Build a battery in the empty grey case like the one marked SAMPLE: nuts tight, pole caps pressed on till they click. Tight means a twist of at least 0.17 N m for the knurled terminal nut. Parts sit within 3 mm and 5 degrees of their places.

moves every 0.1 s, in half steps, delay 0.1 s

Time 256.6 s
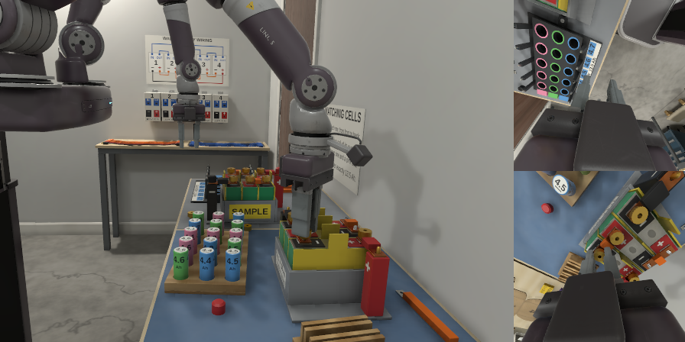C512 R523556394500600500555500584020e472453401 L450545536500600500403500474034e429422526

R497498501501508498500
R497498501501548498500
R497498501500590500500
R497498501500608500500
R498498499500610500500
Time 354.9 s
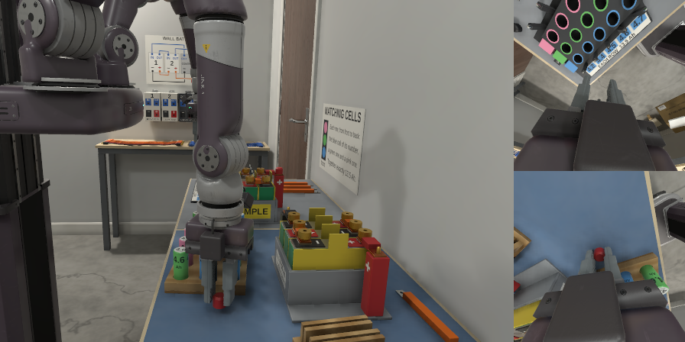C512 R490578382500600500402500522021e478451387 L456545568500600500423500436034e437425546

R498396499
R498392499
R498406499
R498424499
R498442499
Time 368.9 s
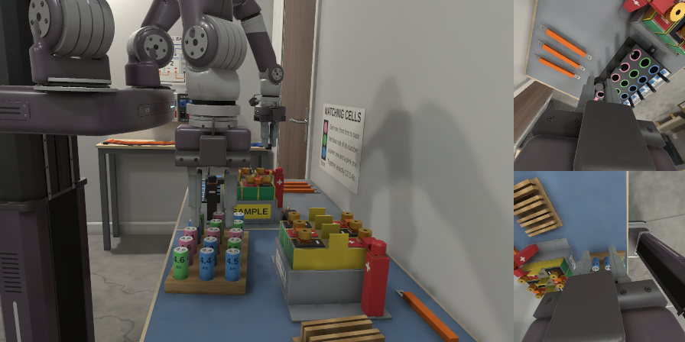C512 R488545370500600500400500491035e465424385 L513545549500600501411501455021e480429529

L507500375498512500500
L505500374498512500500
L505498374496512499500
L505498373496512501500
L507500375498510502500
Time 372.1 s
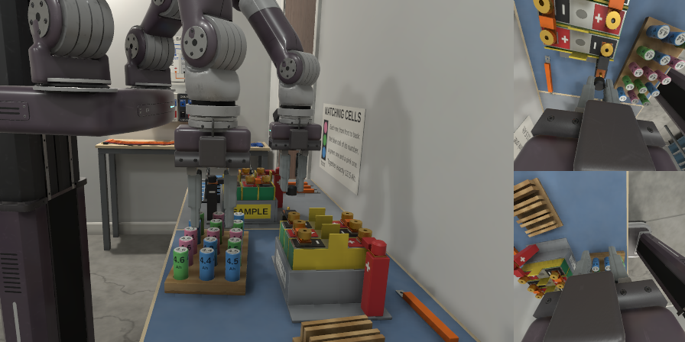C512 R488545370500600500400500491035e465424385 L521548429500600500400500491021e482444462

L493530503
L495530503
L495526503
L495520503
L498510502
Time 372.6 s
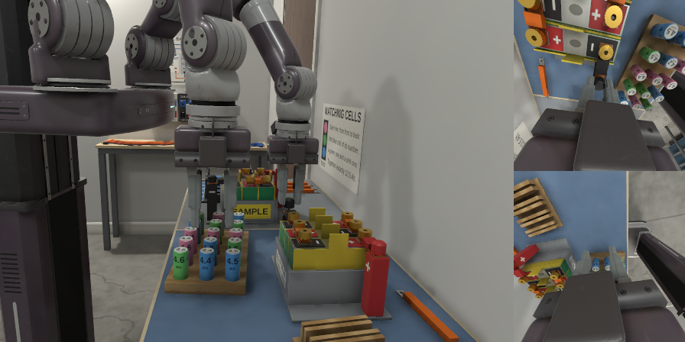C512 R488545370500600500400500491035e465424385 L520556429500600500400500491021e483449460

L498502502
hold
hold
L498506502
L500514502
L500522502
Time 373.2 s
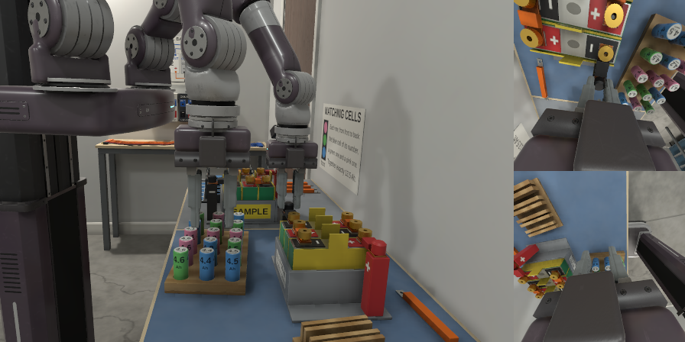C512 R487545370500600500400500491035e465424385 L520556429500600500400500491021e483449460

L500526502
L498526502
hold
hold
L498520502
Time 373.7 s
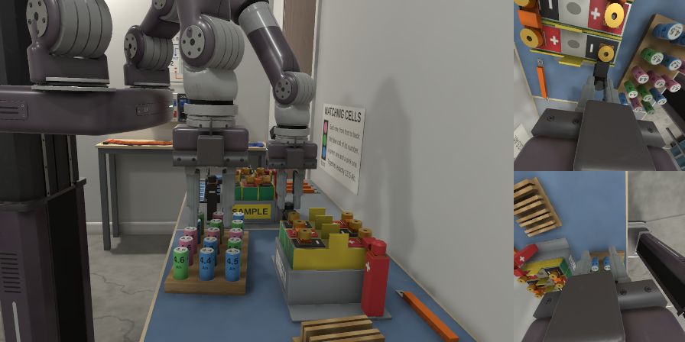C512 R487545370500600500400500491035e465424385 L520557429501600500400501491021e484450460

L498512502
L498508502
L498504502
L498500502
hold
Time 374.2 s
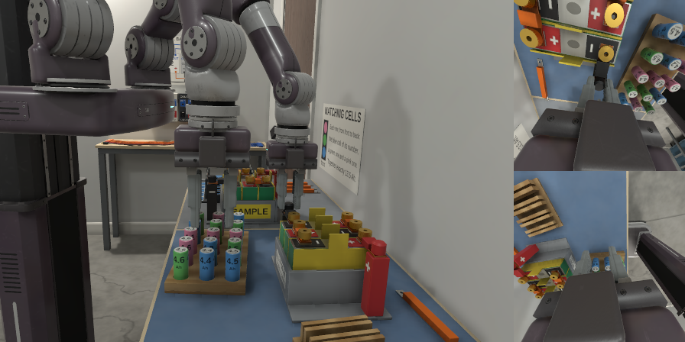C512 R488545370500600500400500491035e465424385 L520557429500600500400500491021e483449460

hold
L498498502500500500509
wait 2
L500496502
L500494502
hold
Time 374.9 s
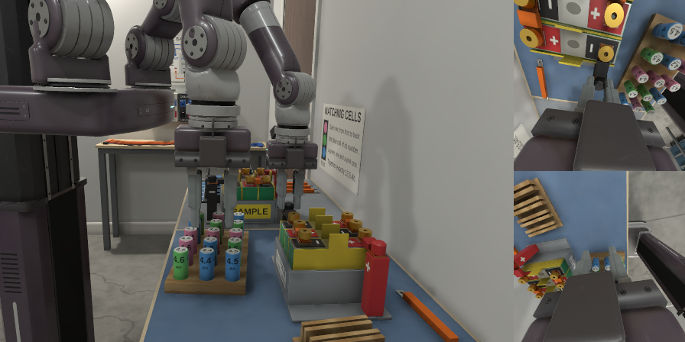C512 R488545370500600500400500491035e465424385 L520557429500600500400500491021e483449460

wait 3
L498492502500500500511
hold
hold
L497500504
hold
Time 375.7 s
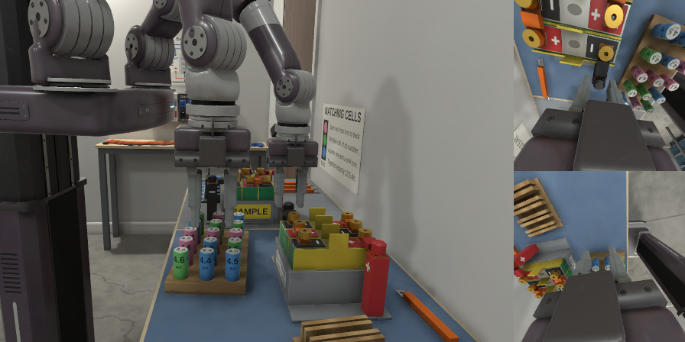C512 R488545370500600500400500491035e465424385 L520556429500600500400500491032e483448460

hold
hold
L497482505500500500528
L496466511500498500500
L489454534500494500500
L483450562500488500500
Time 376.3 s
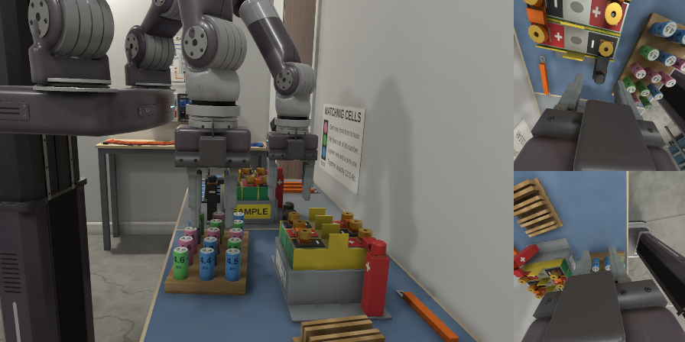C512 R488545370500600500400500491035e465424385 L519550433500600500401500489060e482443463

L476458589500482500500
L472472611500480500500
L470480616502478500500
L468480618502478500500
L468480618502478502500
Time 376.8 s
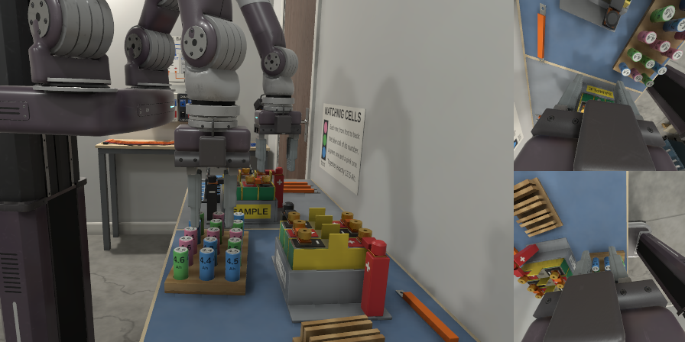C512 R488545370500600500400500491035e465424385 L512542460501600499404501471060e478428479

L468480618502478502500
L468482618502478500500
L468480620502478500500
L468480618502480500500
L471482614502480500500
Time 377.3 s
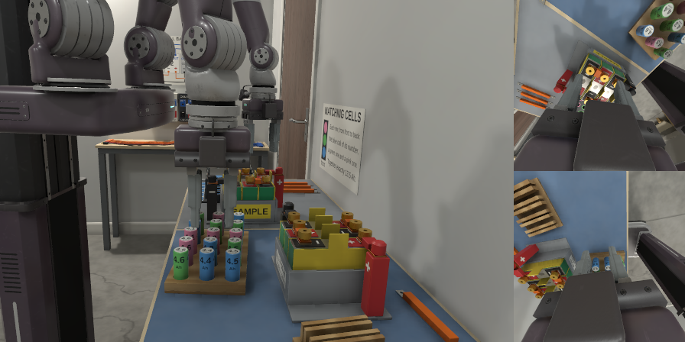C512 R488545370500600500400500491035e465424385 L504537492501600499412500453060e472419498

L473484603502480500500
L477486585504484501500
L483490562504492501500
L488494538502496500500
L494496519
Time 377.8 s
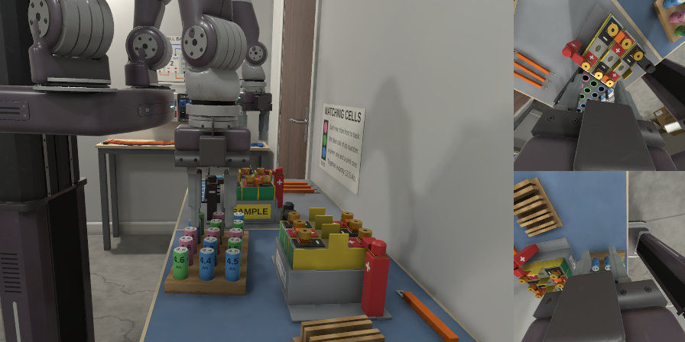C512 R488545370500600500400500491035e465424385 L499534511500600499418500443060e468415509

hold
L498500502
hold
hold
hold
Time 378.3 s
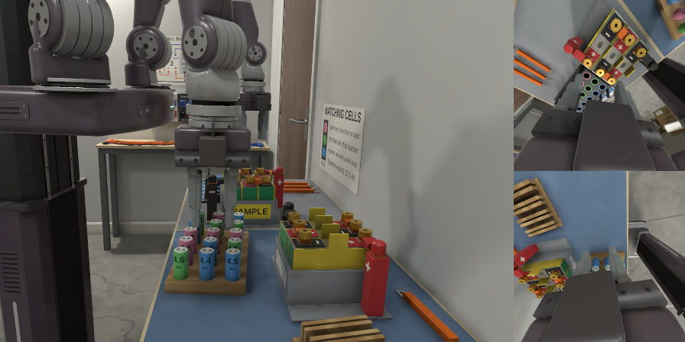C512 R488545370500600500400500491035e465424385 L499534512500600500418500443060e468415509

hold
hold
hold
hold
hold
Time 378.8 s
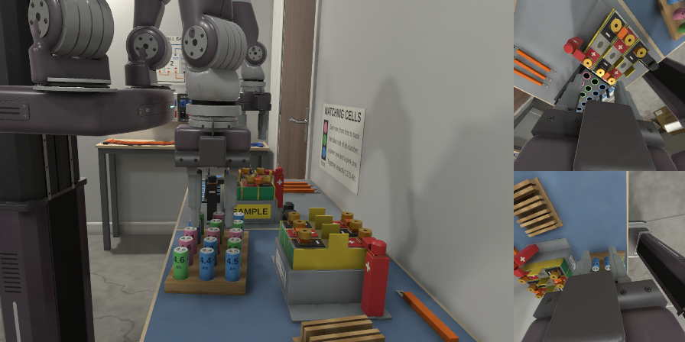C512 R488545370500600500400500491035e465424385 L499534512500600500418500442060e468415509

hold
hold
hold
hold
hold
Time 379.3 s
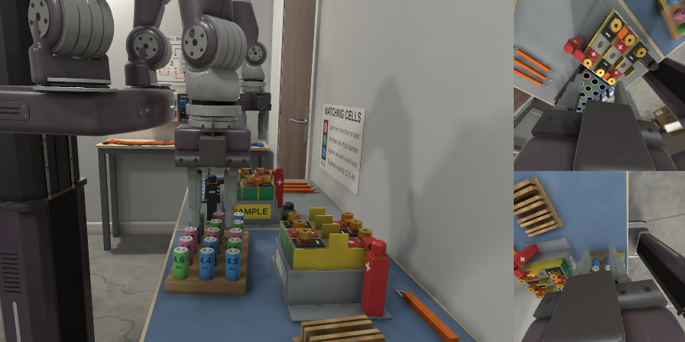C512 R488545370500600500400500491035e465424385 L499534512500600500418500442060e468415509

done
